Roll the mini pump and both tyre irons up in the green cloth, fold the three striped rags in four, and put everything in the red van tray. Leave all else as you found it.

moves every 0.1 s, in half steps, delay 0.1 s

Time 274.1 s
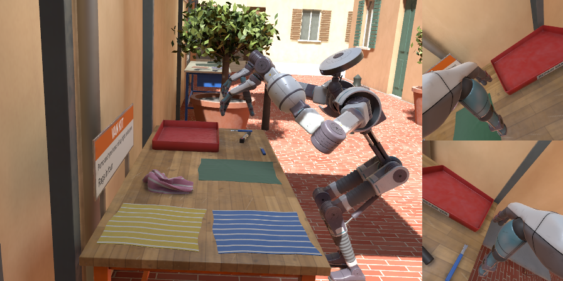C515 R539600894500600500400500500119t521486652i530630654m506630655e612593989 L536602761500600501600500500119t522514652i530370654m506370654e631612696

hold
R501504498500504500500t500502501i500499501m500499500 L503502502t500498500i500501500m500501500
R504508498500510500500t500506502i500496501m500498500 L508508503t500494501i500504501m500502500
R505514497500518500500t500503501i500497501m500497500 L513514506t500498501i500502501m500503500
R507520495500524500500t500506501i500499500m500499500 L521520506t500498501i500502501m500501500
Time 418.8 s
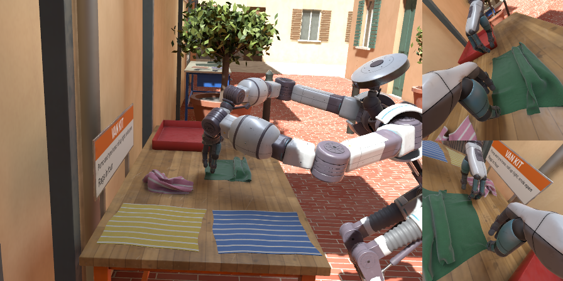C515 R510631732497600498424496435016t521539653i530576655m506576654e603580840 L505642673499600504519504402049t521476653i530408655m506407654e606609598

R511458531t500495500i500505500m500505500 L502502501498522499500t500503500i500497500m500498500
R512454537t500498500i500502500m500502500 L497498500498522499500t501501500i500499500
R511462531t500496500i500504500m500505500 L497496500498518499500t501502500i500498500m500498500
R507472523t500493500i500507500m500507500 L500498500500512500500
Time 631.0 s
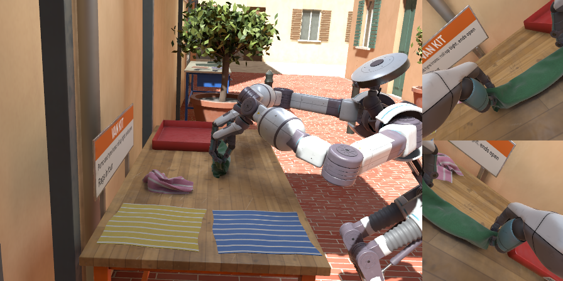C515 R519637738500600500400500496000t520553651i529570654m506564651e602595840 L519638677500600500600500495000t521447651i530429654m506434651e615610587

R527520501 L526520500
R526522500 L526520500
R524522499 L523520500
R520522500 L520522500
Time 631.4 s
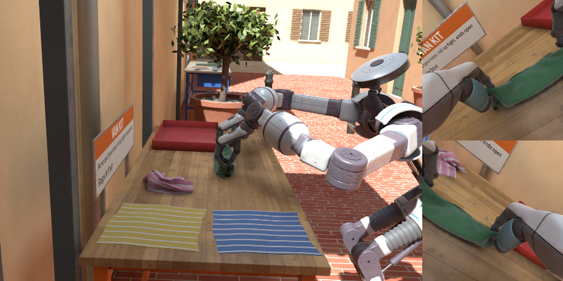C515 R525642738500600500400500496000t520553651i529570654m506564651e603597843 L524642677500600500600500495000t521447651i530429654m506434651e618612584

R517524501 L517526501
R514528501 L516528500
R513530500 L513528500
R510524500e503506505 L509526502t503481492
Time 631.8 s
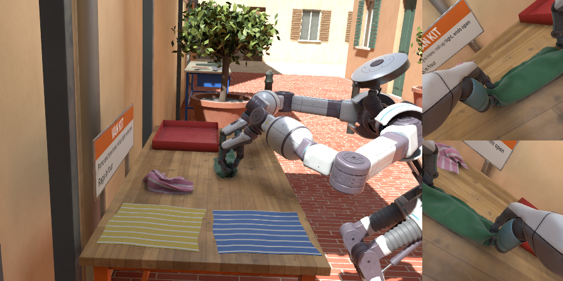C515 R528648738500600500400500496000t520553651i529570654m506564651e604601844 L528648677500600500600500495000t521447651i530429654m506434651e620615583

R506516499e500500500 L504518501
R503508500 L503510500
hold
hold
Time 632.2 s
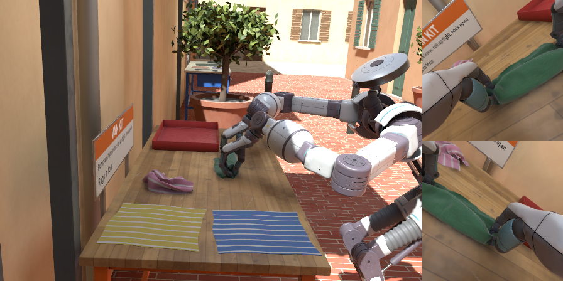C515 R529650738500600500400500496000t520553651i529570654m506564651e604601845 L528650677500600500600500495000t521447651i530429654m506434651e621616582

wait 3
Rt504517494i500484494m500500501 Lt503483494i499515495m501502500
Rt503507498i500490497m500503502 Lt502493497i499509497m500499501
Rt501494502i500500499m500508503 Lt500507502i499499500m500493503
Rt501486502i500506500m500510502 L500500500t500513502i500494500m500489502
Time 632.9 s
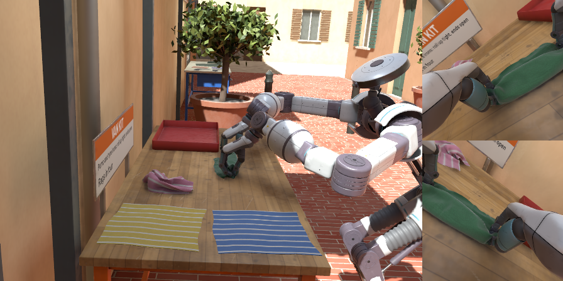C515 R529650738500600500400500496000t520552651i530571655m506566652e604601845 L528650677500600500600500495000t521448651i530430654m506433652e621616582

Rt501485502i500507500m500510502 Lt500514502i500492500m500489502
Lt500513502i500494501m500492502
Rt500497500i500502500 Lt500506501i500498501
R500498500t500501500 Lt501500500m500497501
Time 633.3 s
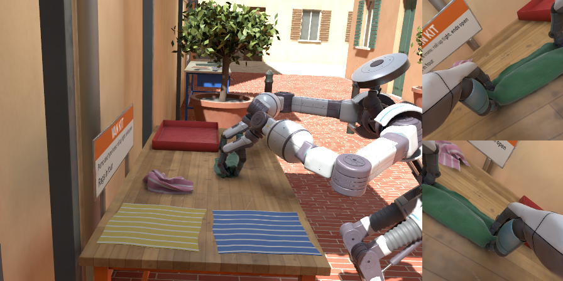C515 R529650738500600500400500496018t521538653i530577654m506577655e604601845 L528650677500600500600500495021t521463654i530422655m506422655e621616582

Rt500498500i500503500m500503500 Lt500501500i500497500m500494501
R500498500t500495500i500505500m500506500 L498500499t500503500i500494500m500491500
R499496502t500497500i500503500m500503500 L500496497t500501500i500497500m499495500
R499494502t500495500i500504500m500505500 L500494497t500504500i500496500m499494500
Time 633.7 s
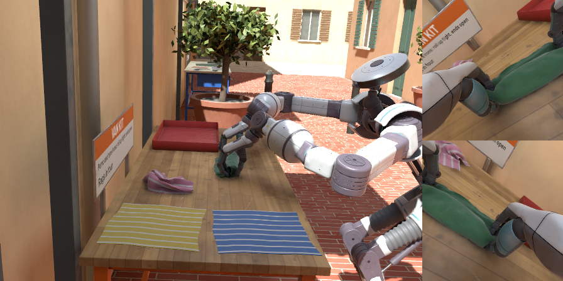C515 R529650738500600500400500496025t521535653i530581654m506581655e604601845 L528650677500600500600500495028t521465654i530419655m506415655e621616582

R499492502t500498500m500502500 L500492497t500502500i500498500m500499500
R500490503t500495500i500505500m500505500 L500490497t500505500i500495500m500498500
R500488503t500498500i500502500m500502500 L500486500t500502500i500498500m500502500
R500484500t500495500i500504500m500505500 L500482500t500505500i500496500m500499500e497486500
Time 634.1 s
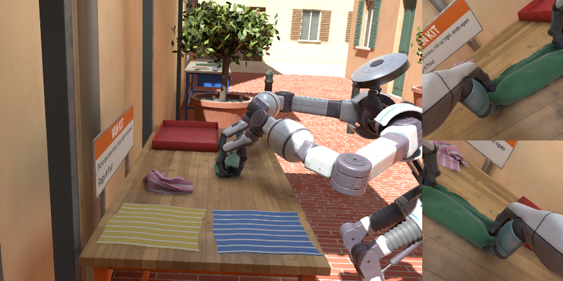C515 R529648739500600500400500496033t521531653i530585654m506585655e605600845 L528648676500600500600500495035t521469654i530415655m505413655e621615582

R500476500t500497500i500502500m500502500 L500474500t500502500i500499500m500500499e497482500
R500466500t500495500i500505500m500505500 L500466500t500505500i500496500m500496500
R500462500t500498500i500502500m500502500 L500462500t500501500i500499500m500499500
R500464500t500495500i500505500m500504500 L500464500t501504500i500496500m500496500
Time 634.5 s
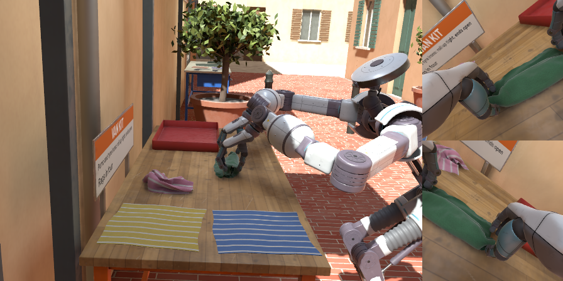C515 R529642739500600500400500496042t521527653i530589654m506590655e605597845 L528642677500600500600500495041t521473654i530411655m505411655e620612582

R498468496500498500500t501493500i500507500m500506500 L499470504500504500500t501506500i500494500m500494500
R497476490500490500500t501492500i500507500m500507500 L499476512500510500500t500509500i500491500m500491500
R498484480500482500500e497490495 L495482522500516500500
R494488465500478500500i500502500e490490484 L493486538500520500500
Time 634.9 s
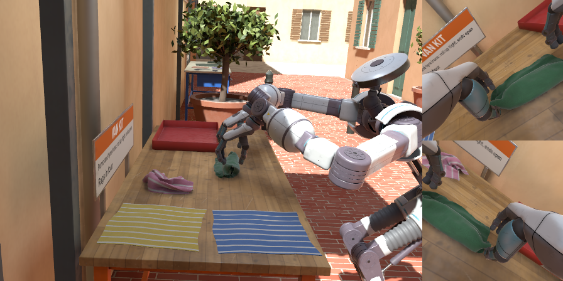C515 R529635737500600500400500491057t522520653i530597654m506597655e604594844 L528636678500600500600500490056t521480654i530404655m505403655e618610584

R495492458500478500500t500499500e486494479 L494490543500520500500
R493494464500482500500 L494494536500514500500
R496498476500490500500 L496500525500508500500
L499500512500504500500
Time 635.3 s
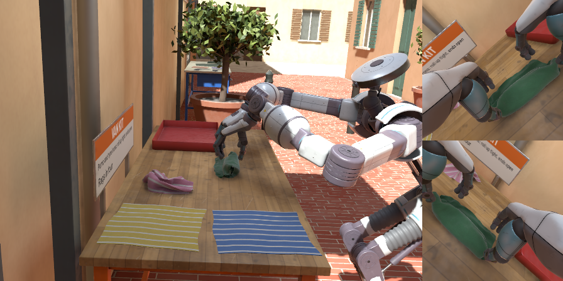C515 R528634729500600501403500476059t522518653i530598654m506598655e601594840 L527634686500600500597500478060t521482654i530402655m505402655e614610588

R501500498
hold
hold
R505506494498496506500 L505506504503504505500
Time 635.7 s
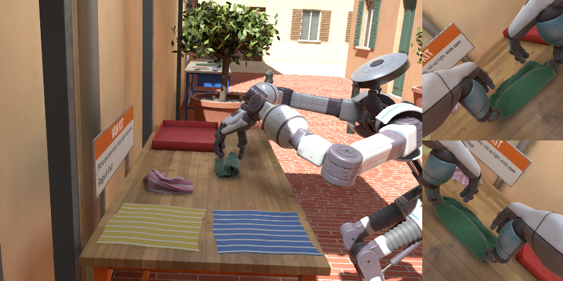C515 R528634729500600501403500476059t522518653i530598654m506598655e601594840 L527634687500600500597500476060t521482654i530402655m505401655e614610588

R513510487497490510500 L511514511504508511500
R519516482493486515500 L515520517505514517500e525518479
R518520481492484519500 L515524517507518521500e530518475
R513526487494486518500 L510528513505514517500
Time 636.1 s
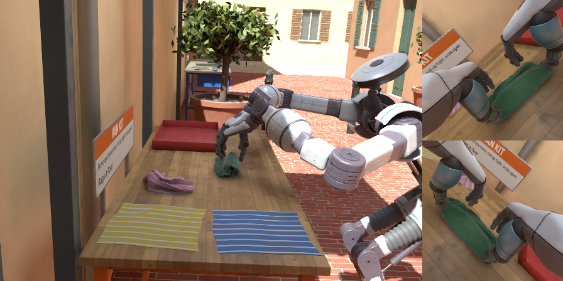C515 R530636726491600497406490468059t522518653i530598654m506598655e603598843 L529637690491600503595510469060t521482654i530402655m505401655e619614584

R502526494496490512500 L502530504504508511500
R493526499 L492528501503506505500
R486526499 L486526499502502501500
R483520499 L483518499
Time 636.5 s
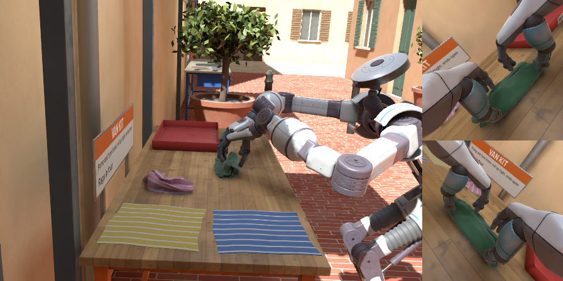C515 R530642724484598494409483463059t522518653i530598654m506598655e605603845 L528643691484598506591518463060t521482654i530402655m505401655e621618582

R483510502 L483508502
R483498502 L484500500
R483492499e495490493 L483494499
R481490498 L480490500
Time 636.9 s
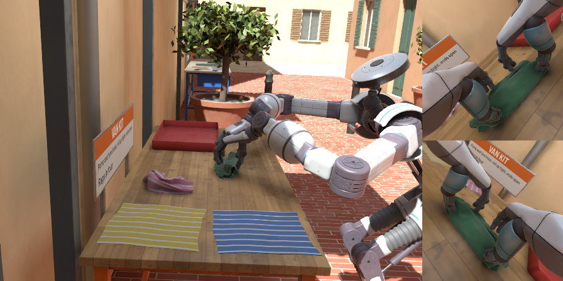C515 R526643724484599494409483463059t522518653i530598654m506598655e604603844 L525644691484598506592517464060t521482654i530402655m505401655e620618584

R480490500 L480490500
R479494501 L480494500
R482494501 L482496501
R482496501 L480496500
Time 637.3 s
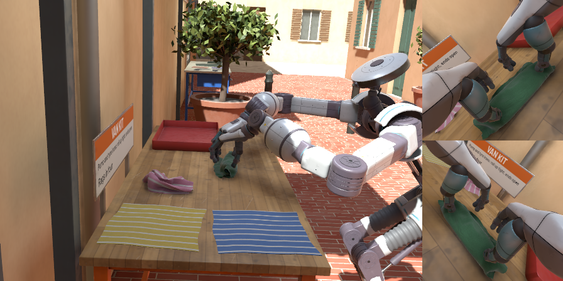C515 R522641724484599494409483463059t522518653i530598654m506598655e603602842 L520643691484599506592517464060t521482654i530402655m505401655e618618586

R480498500 L480496500
R481498498 L480498500
R480498500 L480500500t501500499e493492505
R484498500 L484500500
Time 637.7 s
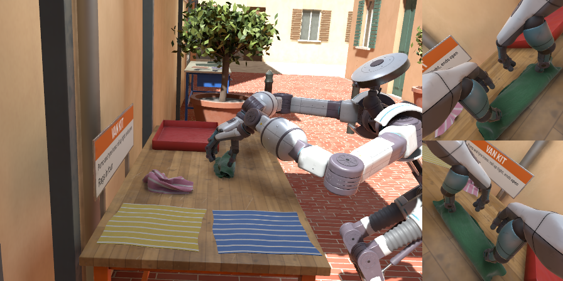C515 R517641724484599494409483463059t522518653i530598654m506598655e601602840 L516642691484599506592517464060t521482654i530402655m505401655e616617588

R490500500 L490498500
R494500501
R497500500
L500500500t500500501
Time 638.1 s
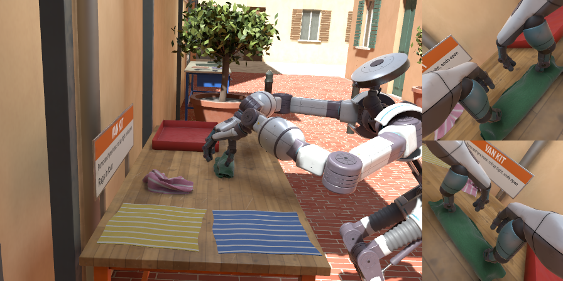C515 R515641724484599494409483463059t522518653i530598654m506598655e601602840 L514642691484598506592517464060t522482653i530402655m505401655e615616588

hold
hold
R497500500 L496502502
R493502499 L492502501
R487502500 L487502500
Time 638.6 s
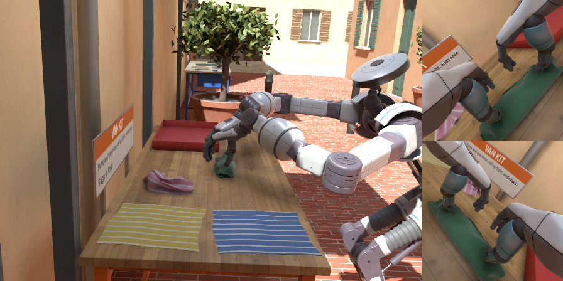C515 R515641724484599494409483463059t522518653i530598654m506598655e601602839 L513642691484598506592517464060t522482654i530402655m505401655e615617588

R483504499e497496495 L483502499
R480504500 L481502498
R482504501 L481504498
R483504499 L483506499
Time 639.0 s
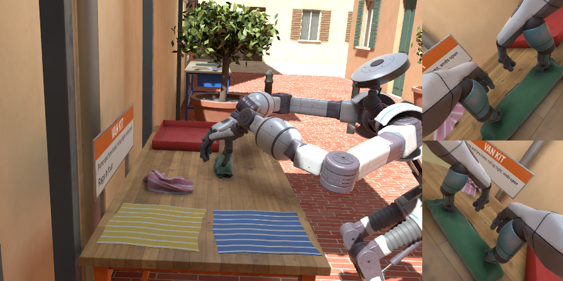C515 R511642724484599494409483463059t522518653i530598654m506598655e600602838 L509642691484598506592517464060t522482654i530402655m505401655e613617590

R483504499 L482506501t499500499
R483504499 L482506501
R482504501 L482504501
R482506501 L483502499
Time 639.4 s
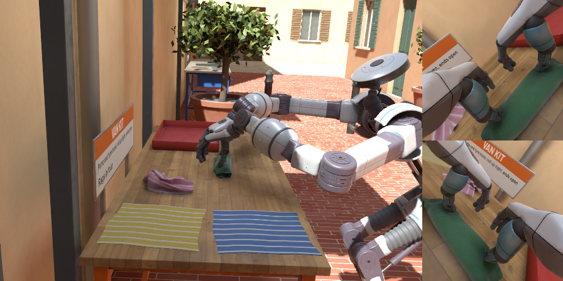C515 R507642724484599494409483463059t522518653i530598654m506598655e599603836 L505643691484599506592517464060t521482653i530402655m505401655e612617592

R484506500 L483502499
R487504500 L486504499t500500501
R490504500 L490502500
hold
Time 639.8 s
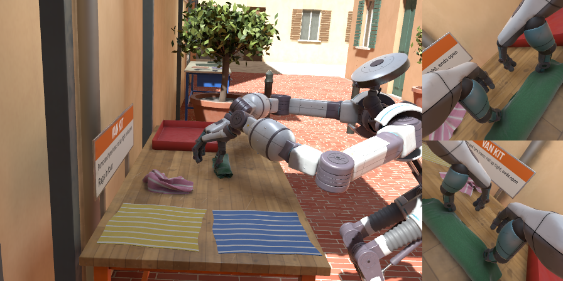C515 R504643724484599494409483463060t522518653i530598654m506598655e598603835 L502644691484598506592517464061t521483653i530402655m505401655e610618594

hold
Rt499500500
L500502500
hold
hold
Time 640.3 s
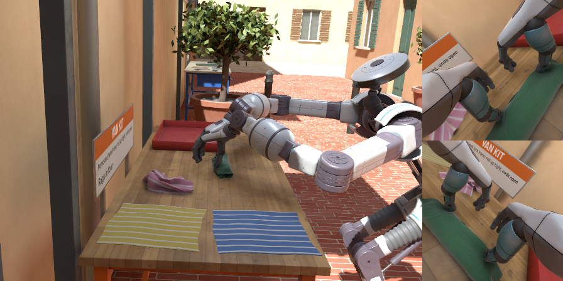C515 R504644724484599494409483463060t521517653i530598654m506598655e598603835 L502644691484598506592518464060t521482654i530402655m505401655e610618594

hold
Rt500501501
R500496500 L500496500
R500490500 L500488500
R500482500e498486499 L502480501
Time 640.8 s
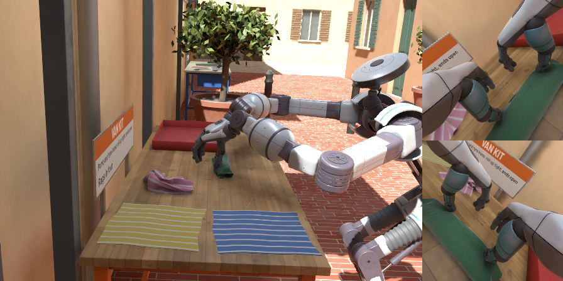C515 R504643724484599494409483463059t521518654i530598654m506598655e598603835 L502643691484598506592518464060t521482654i530402655m505401655e610617594

R501476498e498482499 L504474501
R506474499t500500499e502484504 L508474499
R510478500 L516476500
R520482500 L527480501e510488487
